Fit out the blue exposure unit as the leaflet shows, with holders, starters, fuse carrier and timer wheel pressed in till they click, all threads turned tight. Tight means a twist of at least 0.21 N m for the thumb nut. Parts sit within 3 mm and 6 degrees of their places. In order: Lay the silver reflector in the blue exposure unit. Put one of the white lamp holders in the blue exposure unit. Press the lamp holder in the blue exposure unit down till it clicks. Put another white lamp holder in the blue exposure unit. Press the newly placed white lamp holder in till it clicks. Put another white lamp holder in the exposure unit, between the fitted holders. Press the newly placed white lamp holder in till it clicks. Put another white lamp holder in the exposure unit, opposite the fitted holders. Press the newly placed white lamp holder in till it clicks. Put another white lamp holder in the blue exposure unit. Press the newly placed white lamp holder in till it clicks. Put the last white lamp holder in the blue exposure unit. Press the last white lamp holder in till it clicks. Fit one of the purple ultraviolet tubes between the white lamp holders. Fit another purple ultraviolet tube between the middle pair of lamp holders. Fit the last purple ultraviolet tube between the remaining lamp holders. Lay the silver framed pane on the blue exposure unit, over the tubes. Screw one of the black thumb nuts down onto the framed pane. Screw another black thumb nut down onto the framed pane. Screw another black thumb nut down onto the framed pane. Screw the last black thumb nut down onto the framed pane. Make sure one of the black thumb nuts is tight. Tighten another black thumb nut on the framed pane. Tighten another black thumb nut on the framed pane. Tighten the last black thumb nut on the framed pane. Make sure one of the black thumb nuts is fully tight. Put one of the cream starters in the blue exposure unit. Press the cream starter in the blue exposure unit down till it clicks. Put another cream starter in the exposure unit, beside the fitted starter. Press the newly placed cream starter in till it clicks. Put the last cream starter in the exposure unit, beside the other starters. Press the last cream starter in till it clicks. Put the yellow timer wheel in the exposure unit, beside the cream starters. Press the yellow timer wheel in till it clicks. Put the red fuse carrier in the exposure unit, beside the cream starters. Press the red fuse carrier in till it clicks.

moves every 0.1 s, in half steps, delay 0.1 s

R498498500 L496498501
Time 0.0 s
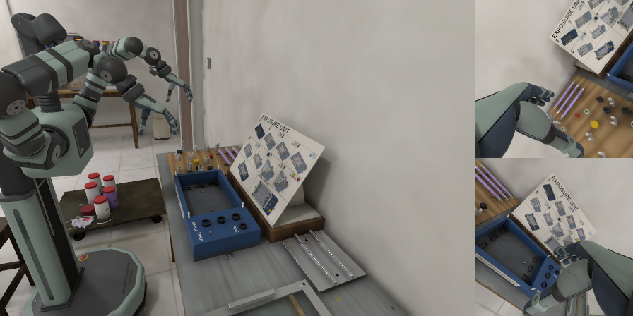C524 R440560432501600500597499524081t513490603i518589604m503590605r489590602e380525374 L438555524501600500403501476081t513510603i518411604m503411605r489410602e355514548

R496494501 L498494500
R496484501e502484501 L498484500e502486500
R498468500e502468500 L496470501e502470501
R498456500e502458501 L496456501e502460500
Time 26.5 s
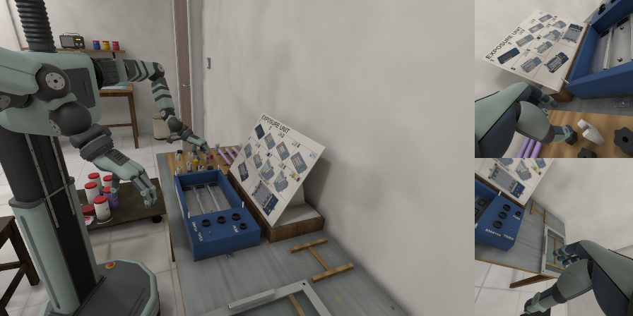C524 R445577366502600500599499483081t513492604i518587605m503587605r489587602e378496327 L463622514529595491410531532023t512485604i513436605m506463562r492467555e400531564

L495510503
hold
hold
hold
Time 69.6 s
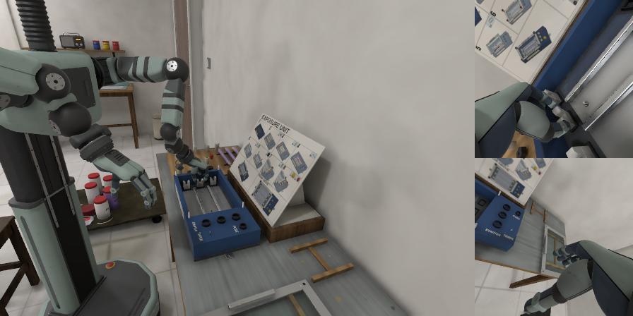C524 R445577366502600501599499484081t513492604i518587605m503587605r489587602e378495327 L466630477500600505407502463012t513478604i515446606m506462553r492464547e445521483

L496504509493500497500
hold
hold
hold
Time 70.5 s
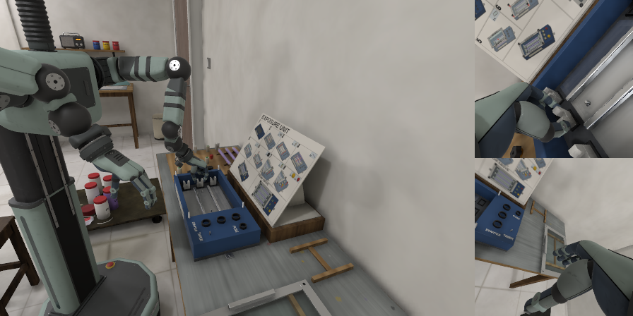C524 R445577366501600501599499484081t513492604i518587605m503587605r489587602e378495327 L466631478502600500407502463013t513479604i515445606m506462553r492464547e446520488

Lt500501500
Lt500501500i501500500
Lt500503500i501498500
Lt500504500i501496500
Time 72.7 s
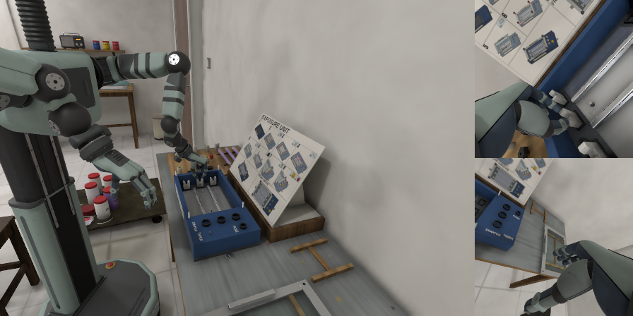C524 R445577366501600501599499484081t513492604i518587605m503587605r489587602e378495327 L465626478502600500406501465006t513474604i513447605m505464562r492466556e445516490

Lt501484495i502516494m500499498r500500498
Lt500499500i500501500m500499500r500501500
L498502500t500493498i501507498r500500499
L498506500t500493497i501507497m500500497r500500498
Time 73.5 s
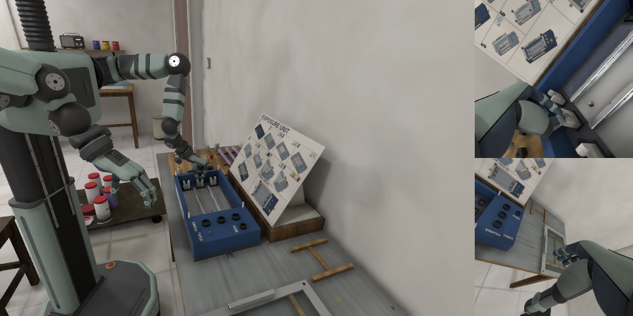C524 R445577366502600501599499483081t513492604i518587605m503587605r489587602e378495327 L466627478502600500406502465000t513466602i514456603m505463562r492467555e445517489

L497516505t500500501i500499500m500500499r500500499
L497516503t501495499i501504499m500500497r500500497
L497516503t501491497i501507497
Li501506498m500500497
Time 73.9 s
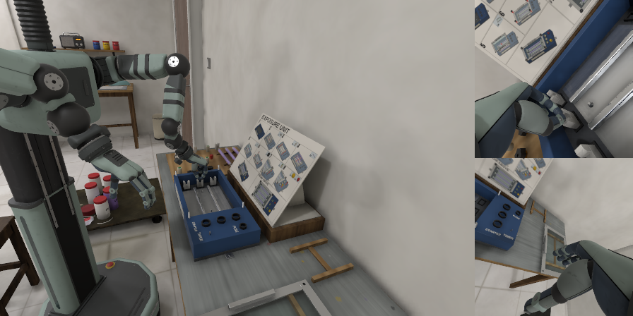C524 R444577366502600501599498483081t513492604i518587605m503587605r489587602e378495327 L466628478502600500406502465000t513466603i515458602m505463561r492466555e445518489

Lt500493497i500503499m500500497r500500498
Lt501495498i500501500r500500498
Lt501497499i500499501m500500497r500500498
L494518501t501498499r500500498
L494522501i499498501m500500498r500500498
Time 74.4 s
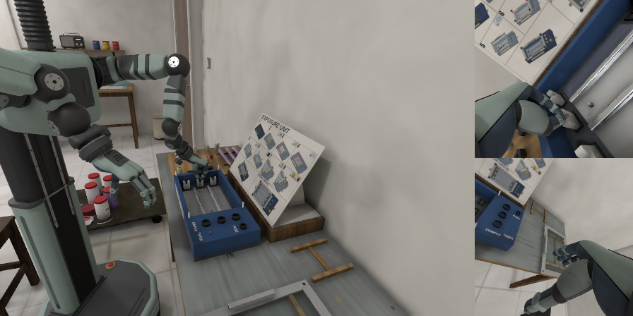C524 R444577366502600501599499484081t513492604i518587605m503587605r489587602e378495327 L466628478502600500406502465000t513466603i515459602m505463557r492466551e445518489

Lt500498500m500500498r500499498
Lt500496499i499499501m500500498
Lt501492497i501503499r500499499
Lt501492497m500500498r500499499
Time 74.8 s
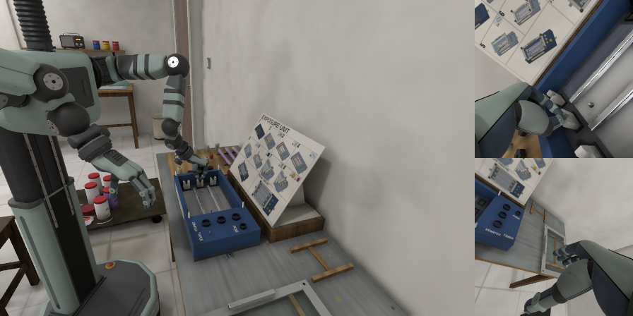C524 R444577366502600501599498484081t513492604i518587605m503587605r489587602e378495327 L466628478503600500406502465000t513466602i515459602m505463554r492465549e445518489

L492520502i500503499r500499499
L494512501t500499500i499497502m500500501r500500501
L496502501t500511502i498485504m500501506r500501504
L497488503t500519502i498478504m500501505
L497472505500502500500t500520502i498476503m500500507r500501505
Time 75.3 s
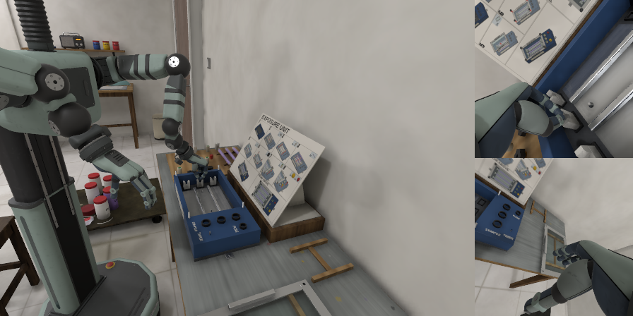C524 R445578366501600501599499483081t513492604i518587605m503587605r489587602e378496327 L466628478502600500406501465000t512466602i515458602m505463555r492465549e445517489

L494456518501508498500t500519501i498479501r500501504
L488446536503514495500t500507500i499493500m500500504
L484464547501516496500t500502500i500499500r500500502
L482486555501516496500i500502500
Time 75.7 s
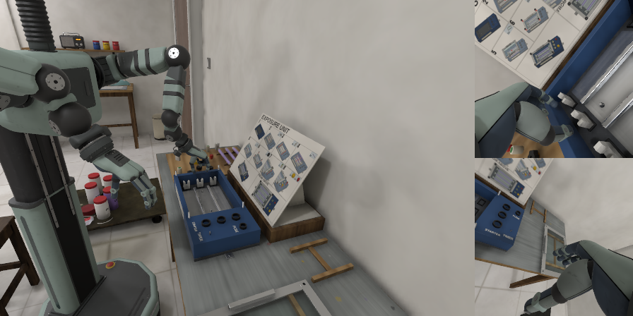C524 R445577366501600501599499483081t513492604i518587605m503587605r489587602e377495327 L465619482503600501404503471025t513486604i512434605m505463562r492467555e444509493

L483498557501516498500
L483500557501516498500t500499500i500501500
L484498557501516496500e481492578
L484498557501516494500e473496597
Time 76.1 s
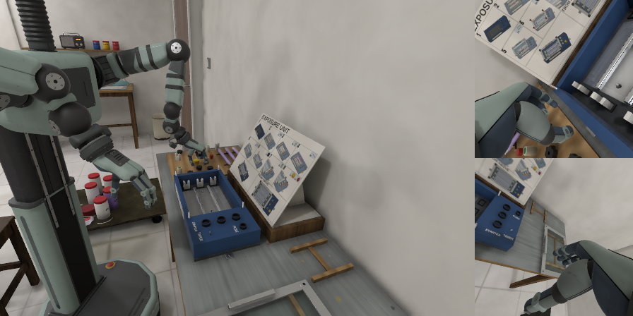C524 R445577366501600501599499484081t513492604i518587605m503587605r489587602e378495327 L462618494506600502402506483024t513486604i512435605m505464562r492466556e442505507

L486496557500518492500e467502598
L489496558498518490500e465512590
L483500559498518492500e460526591
L479500560500520492500e458532584
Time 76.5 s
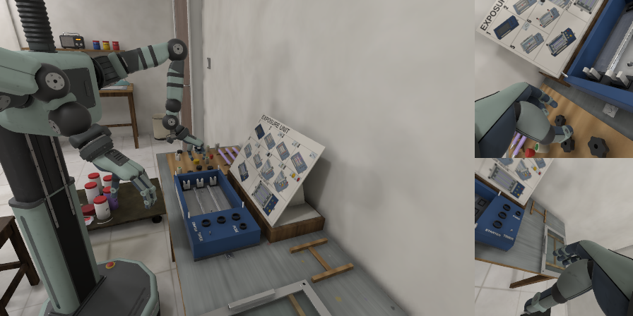C524 R445577366502600501599499484081t513492604i518587605m503587605r489587602e377496327 L459617507511599502401511494023t513486604i512436605m505464562r492466556e436506527

L474502564500522490500e453532581
L461504573498526490500e440538580
L446508584497530488500
L435510583497532486500
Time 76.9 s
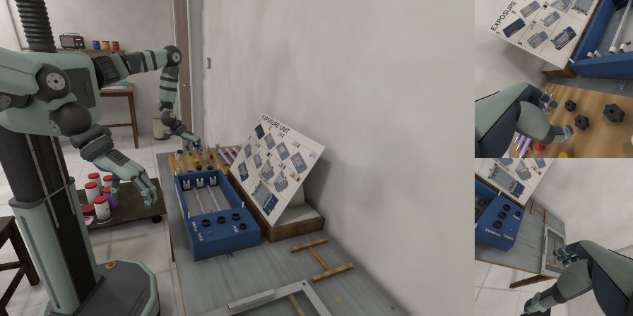C524 R445577366501600501599499484081t513492604i518587605m503587605r489587602e377496327 L453618522516599500402516510023t513486604i512436605m505464562r492466556e424512546

L427512576497532486500
L425512573497532486500e430538551
L424516571495532487500e418534552
L430522563496528491500e411534543
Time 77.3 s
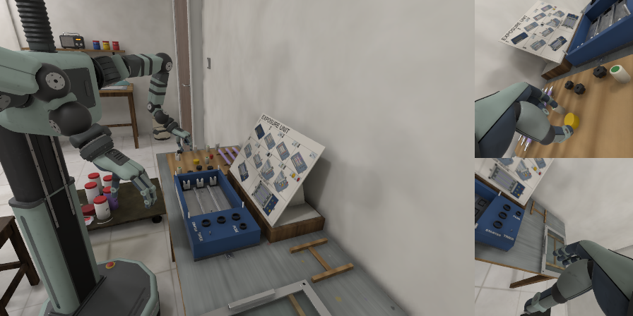C524 R445577366501600500599499484081t513492604i518587605m503587605r489587602e377496327 L438621540525597493409526533023t513486604i512436605m505464562r492466556e410521559

L440526551496522493500
L465518527497512497500
hold
hold
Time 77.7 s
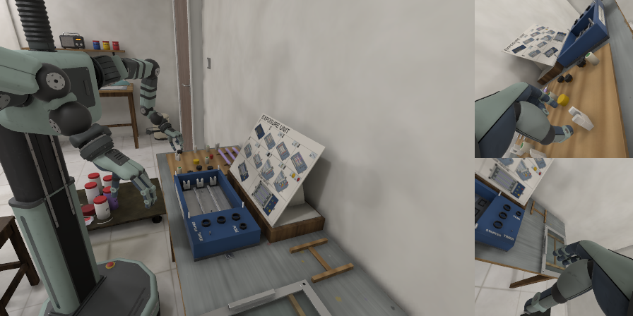C524 R444577366502600500599499484081t513492604i518587605m503587605r489587602e378496327 L425626551528595486418532547023t513486604i512436605m505464562r492466556e394528566

L501498498
hold
L495500497
L495510487
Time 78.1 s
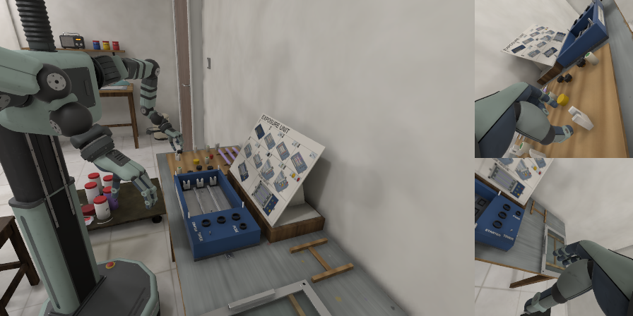C524 R445577366501600500599499484081t513492604i518587605m503587605r489587602e378495327 L426626551528595486418531547023t513486604i512436605m505464562r492466556e394528566

L495520479
L496526482
L498526492500500498500
L498516499
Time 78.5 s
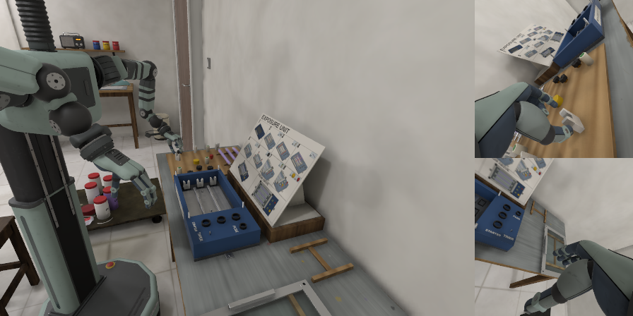C524 R445577366501600500599499483081t513492604i518587605m503587605r489587602e378495327 L425630548528595486417532547023t513486604i512436605m505464562r492466556e389530567

hold
hold
hold
hold
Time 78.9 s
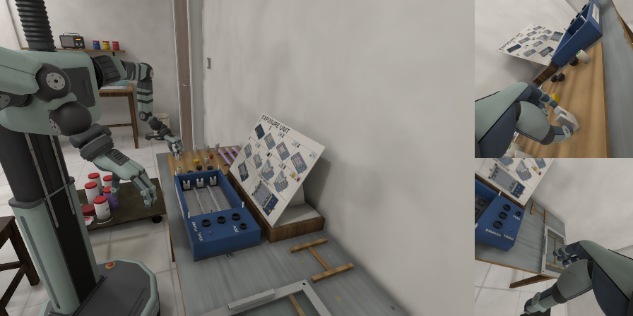C524 R445577366501600500599499483081t513492604i518587605m503587605r489587602e378495327 L425632548529595486418532547023t513486604i512436605m505464562r492466556e385532568

L498498499
L497498497
hold
hold
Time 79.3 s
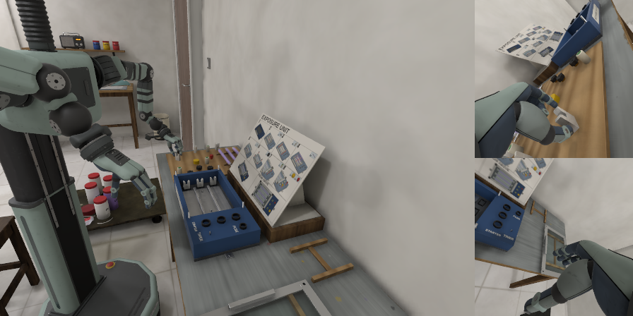C524 R445577366501600500599499484081t513492604i518587605m503587605r489587602e378495327 L425632548529595486418532547023t513486604i512436605m505464562r492466556e386532568

L498500499
hold
L498498499t500499500i500501500
L498500499t500496500i500505500
hold
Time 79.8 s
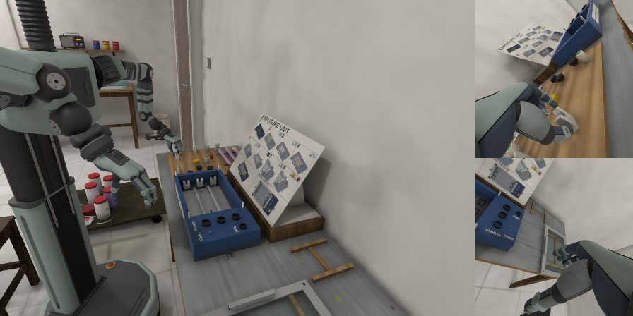C524 R445577366501600500599499483081t513492604i518587605m503587605r489587602e378495327 L425632547529595486418532547023t513486604i513436605m505464562r492466556e385532568

L498500500t500496500i500505500
Lt500496500i500505500
Lt500496500
Lt500496500i500505500
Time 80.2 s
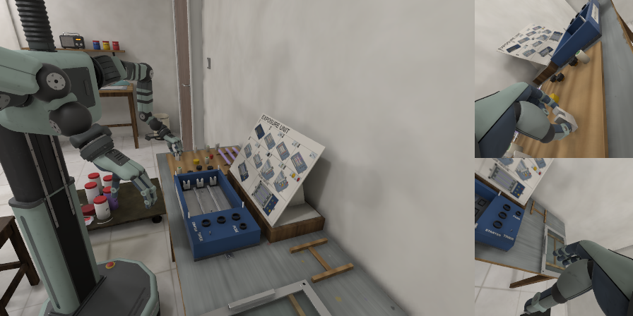C524 R445577366501600500599499483081t513492604i518587605m503587605r489587602e378496327 L425633548529595486418532547016t513481604i513441605m505464562r492466556e385532568

Lt500499500i500502500
Lt500494499i501507499m500500499r500500499
Lt501489498i502511497m500500497r500500497
L498498499t501488497i502512496
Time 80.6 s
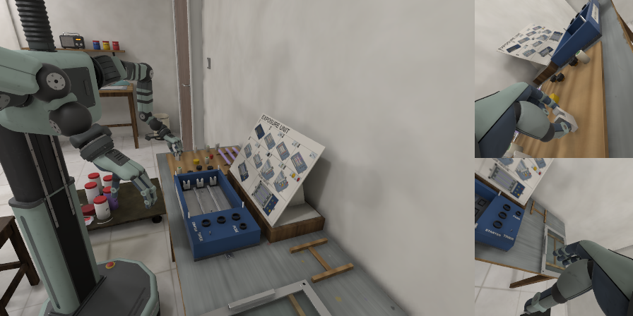C524 R445577366501600500599499483081t513492604i518587605m503587605r489587602e378496327 L425633548529595486418532547014t513480605i513443606m505464562r492466555e385532568

L498492499t501486496i502514496m500500497
L498484499i501512497m500500497r500500498
L498468499r500500498
L498458499t501487497m500500497r500500498
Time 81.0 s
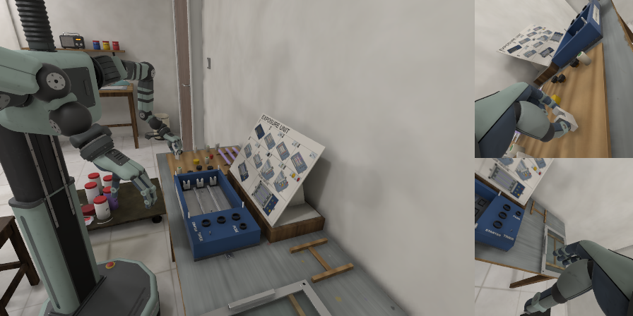C524 R445577366501600500599499483081t513492604i518587605m503587605r489587602e378496327 L425630547529595486418532547012t513479604i513444605m505464558r492466552e387531568

L500470498
Li502513496m500500497r500500498
L496498501500498500500
hold
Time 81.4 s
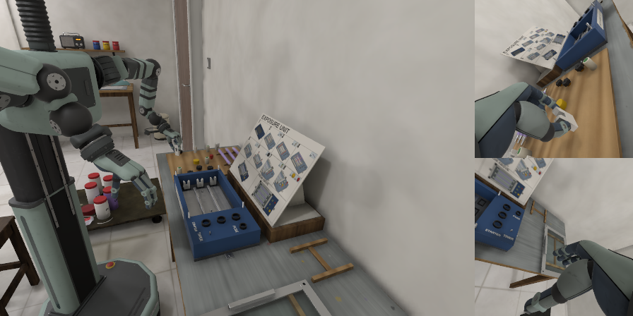C524 R445577366501600500599499484081t513492604i518587605m503587605r489587602e378495327 L425625547529595486418532547012t513479604i513444605m505464555r492466550e395527566

Lm500499498r500499498
L500498498
Le497494503
Le489494507
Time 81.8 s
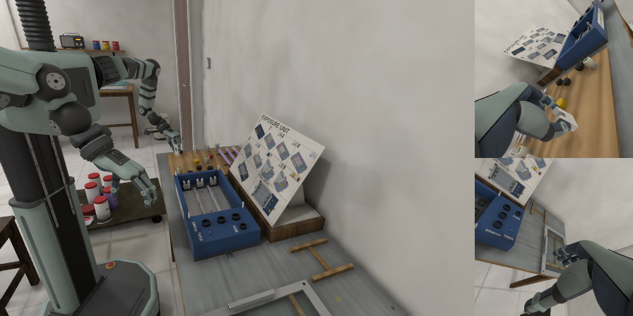C524 R445577366501600500599499483081t513492604i518587605m503587605r489587602e378496327 L425625548529595486417532546013t513479604i513445605m505463553r492465548e395527566

Lr500499499e489494505
Le486492503
Re502500501 Le486494503
hold
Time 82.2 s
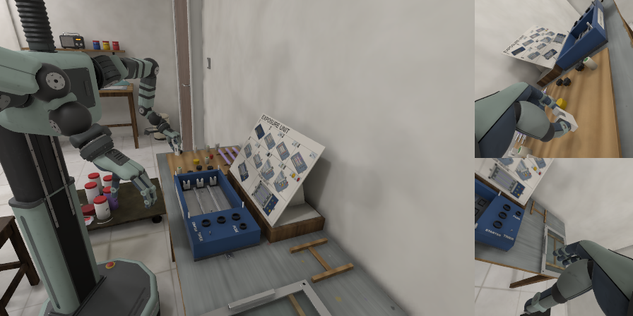C524 R445577366501600500599499484081t513492604i518587605m503587605r489587602e378496327 L425625548529595486417532546013t513479604i513445605m505463553r492464547e393526566

hold
L498498500
hold
hold
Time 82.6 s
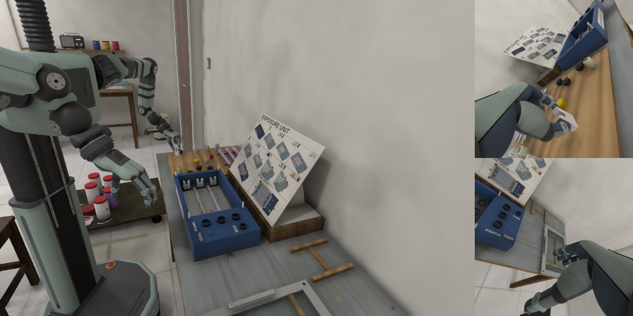C524 R445577366501600500599499484081t513492604i518587605m503587605r489587602e378496327 L425625547529595486417532546013t513479604i513445605m505463553r492464547e392526567

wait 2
Le492494502
L498498499502500500500
Re500498500 L498498499e486496503
Le486496501
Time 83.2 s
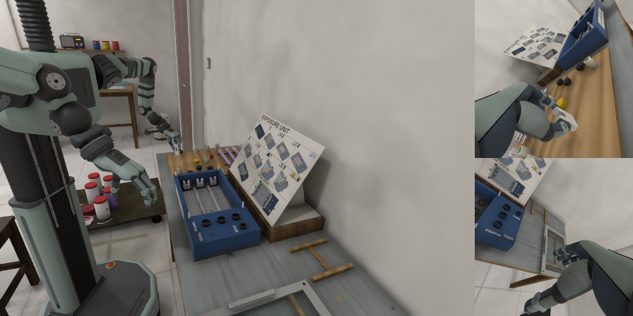C524 R445577366501600500599499484081t513492604i518587605m503587605r489587602e378496327 L425625547529595486417532546013t513479604i513445605m505463553r492464547e391525567

hold
Re500500500 Le490498502
L498498500
Re500502500 Le490498502
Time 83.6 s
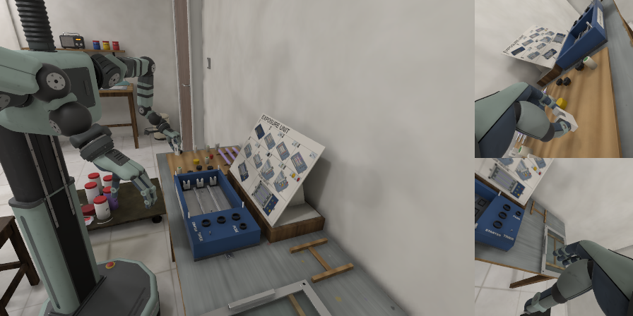C524 R445577366501600500599499484081t513492604i518587605m503587605r489587602e378495327 L425625547529595486417532546013t513479604i513445605m505463553r492464547e388525568

hold
hold
hold
hold
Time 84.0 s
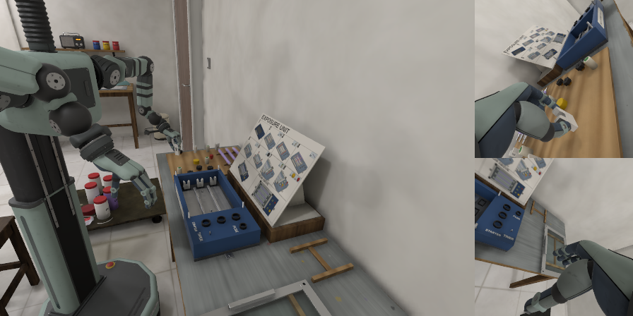C524 R445577366501600500599499484081t513492604i518587605m503587605r489587602e378496327 L425625547529595486417532546013t513479604i513445605m505463553r492464547e387525568

Lt502481494i502517495
Lt502479494i503518494r500499500
Lt502479493
Li503519493e510504500
hold
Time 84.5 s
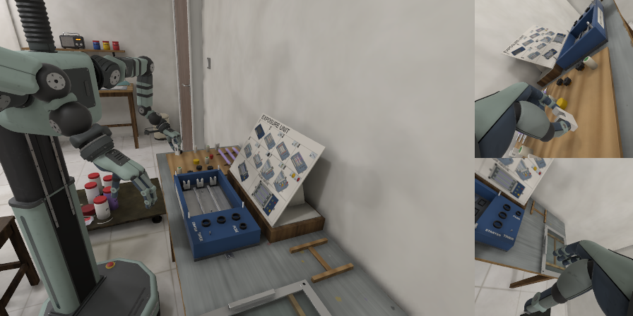C524 R445577366501600500599499483081t513492604i518587605m503587605r489587602e378496327 L425625547529595486417532546012t513478604i513445605m505463553r492464547e387524568

L498500499e512504499
Le514504499
hold
Re502500500 Le514504497
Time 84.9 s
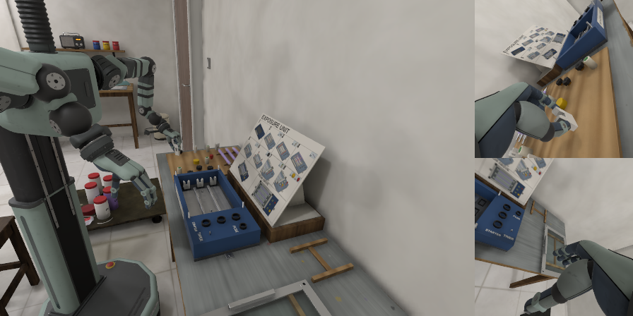C524 R445577366501600500599499484081t513492604i518587605m503587605r489587602e377496327 L425625548529595486417532546012t513478604i512445605m505463553r492463547e390525567

hold
Re502498500 L498500499e518506496
Le519508494
Re502502500 Le519506494
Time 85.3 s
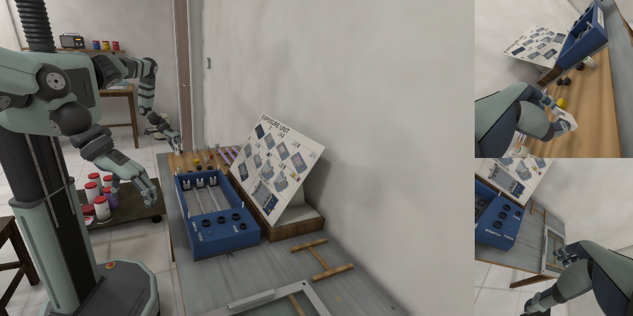C524 R445577366502600500599499483081t513492604i518587605m503587605r489587602e378496327 L425625548529595486417532546012t513478604i512445605m505463553r492463547e392526567

Le519508492
Le521510491
L499498494e524510490
L510492465498494500500e528494489
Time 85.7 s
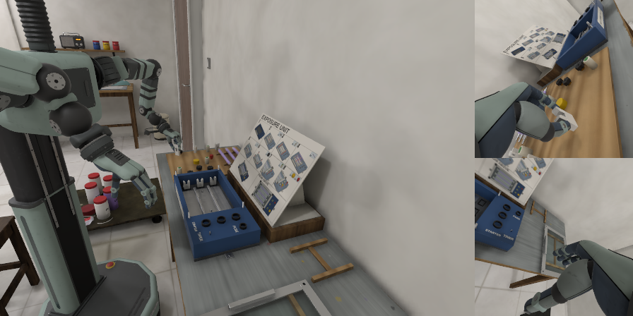C524 R445577366501600500599499483081t513492604i518587605m503587605r489587602e378496327 L425625548529595486417532546012t513478604i512445605m505463553r492463547e397528565

L528482426494486501500e525480492
L538474405494482501500e522478489
L539474403496482501500e519484494
L538474405496482501500e511498495
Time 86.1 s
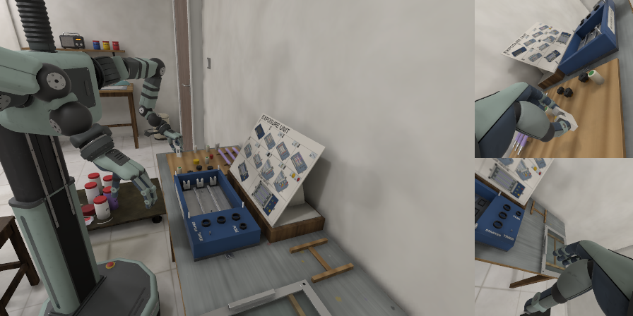C524 R445577366501600500599499483081t513492604i518587605m503587605r489587602e378496327 L431622534529595486413532538012t513478604i512445605m505463553r492463547e402525563

L538476405494482501500e493508506
Re500502500 L537476409494482501500e491524504
Re502498500 L535474414496484501500e522534489
L536478416496484499500e564542467
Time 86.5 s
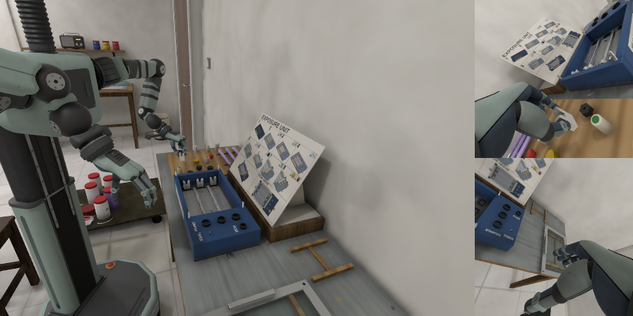C524 R445577366501600500599499484081t513492604i518587605m503587605r489587602e377496327 L440617513530595487408532524012t513478604i512445605m505463553r492463547e402528563

L542478408494484499500e576556447
L547482403494482499500e567566445
L550484404494482499500e556572440
L551488408494482499500e548574433
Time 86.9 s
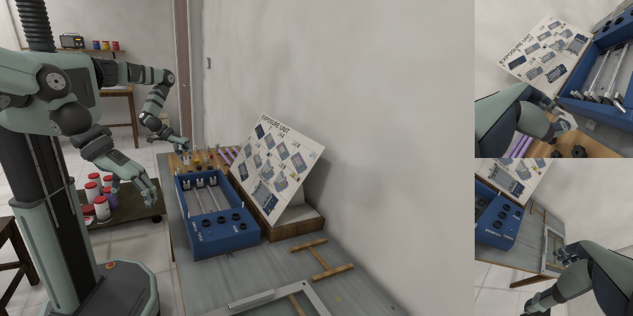C524 R445577366501600500599499483081t513492604i518587605m503587605r489587602e378496327 L449613494531594488406533511012t513478604i512445605m505463553r492463547e416540553

L555490411494482499500e544568426
L563492416494482499500e547548417
L569492416493480497500e550524416
L560492424495484497500e535514437
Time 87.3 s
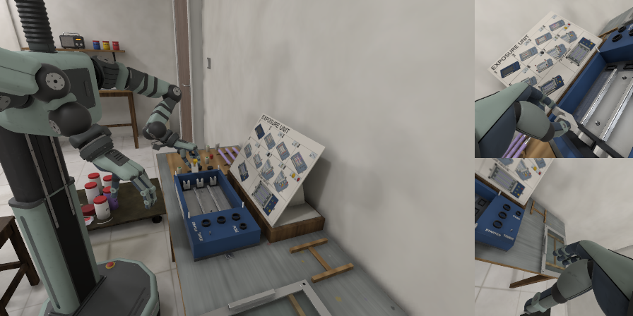C524 R445577366502600500599499484081t513492604i518587605m503587605r489587602e377496327 L462611474533594488405532496012t513478604i512445605m505463553r492463547e426554537

L546492440495488497500e512518464
L535494455495492497500e498530476
L529492458495494497500e494538473
L536496451495490497500e492548457
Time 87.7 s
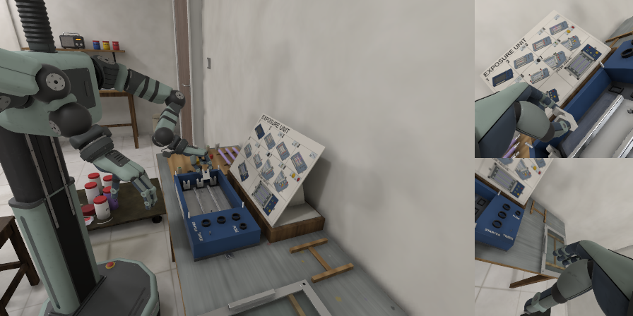C524 R445577366501600501599499484081t513492604i518587605m503587605r489587602e377496327 L474610460536593489407534485012t513478604i512445605m505463553r492463547e431558527

L551502437496484499500
L561508428498480500500
L566508423496480499500
L559522427495482497500
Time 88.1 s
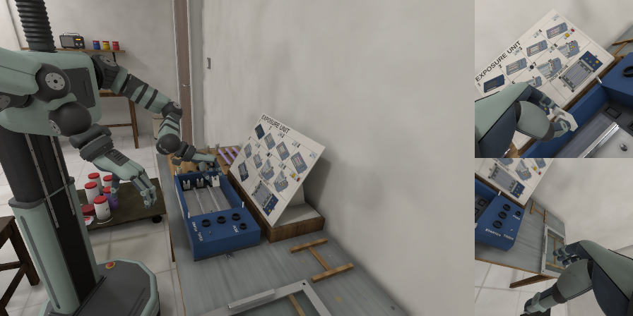C524 R445577366501600500599499483081t513492604i518587605m503587605r489587602e377496327 L485611447537592491410534474012t513478604i512445605m505463553r492463547e430568513

L550548439495482497500
L532564460495486497500
L512570483497490497500e469530437
L501554498497494497500e474522461
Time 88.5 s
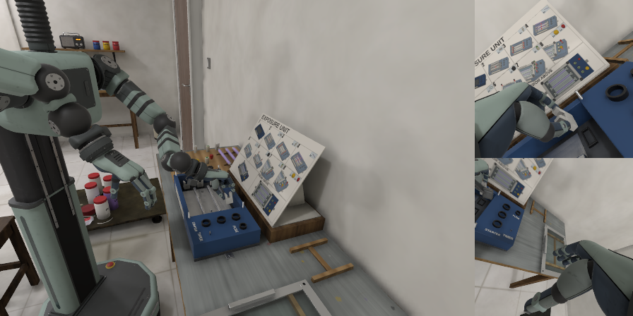C524 R445577365502600501599499483081t513492604i518587605m503587605r489587602e377496327 L497621433539592493414534461012t513478604i512445605m505463553r492463547e426576491

L499522502
L499502502
hold
hold
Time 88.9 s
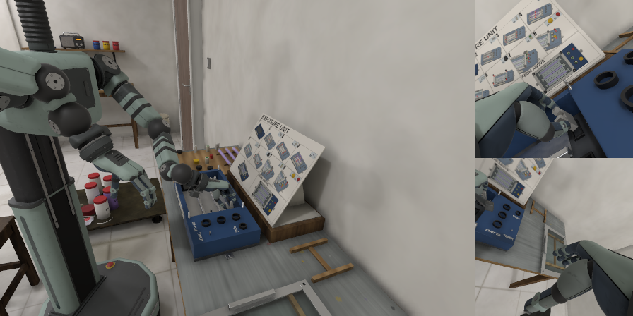C524 R445577366502600500599499484081t513492604i518587605m503587605r489587602e378496327 L497628433541591493416534458012t513478604i512445605m505463553r492463547e423579487

hold
hold
L499496504t500480493
hold
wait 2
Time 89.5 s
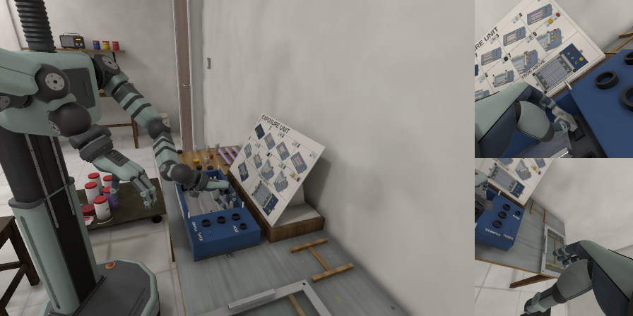C524 R445577366501600501599499483081t513492604i518587605m503587605r489587602e377496327 L497628433541591493416534458012t512478604i512445605m505463553r492463547e423579487

L499504502498502500500
L499510502497504503500
L497512503497502503500t503480494
L497508505
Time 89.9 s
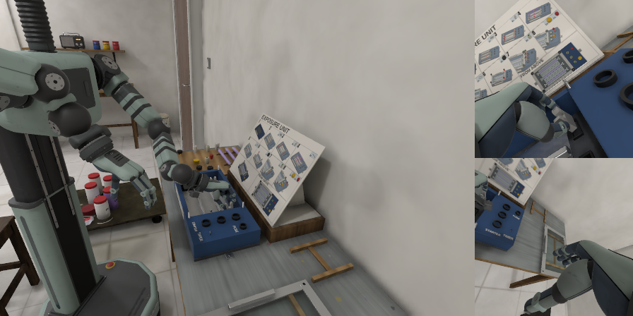C524 R445577366501600501599499484081t513492604i518587605m503587605r489587602e377496327 L497629433540591491415533459012t511478604i512445605m505463553r492463547e422580488

L493502506
L489500507498500500500
L496500507496502509500
L504500507494502520500
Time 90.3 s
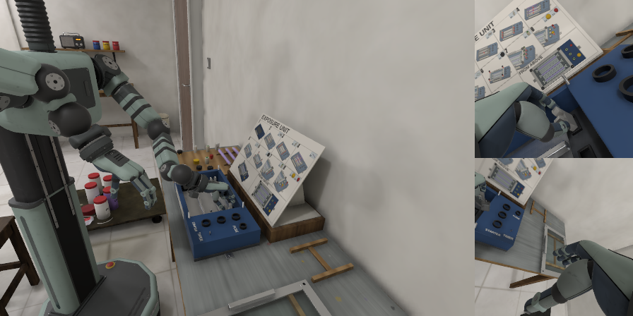C524 R445577366501600501599499484081t513492604i518587605m503587605r489587602e377496327 L496631433539592490415532458012t512478604i512445605m505463553r492463547e422580489

L506498501506502519500
L504498493522502513500
L504500489529500512500
L504500489529500512500
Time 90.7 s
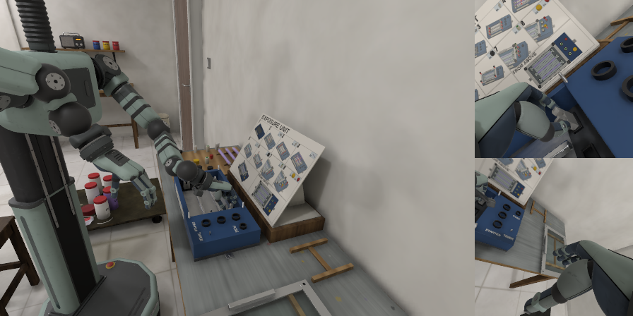C524 R445577366501600500599499484081t513492604i518587605m503587605r489587602e377496327 L497631433527596495411523461012t513478604i512445605m505463553r492463547e422579487

L504500493518500506500
L501502496
hold
hold
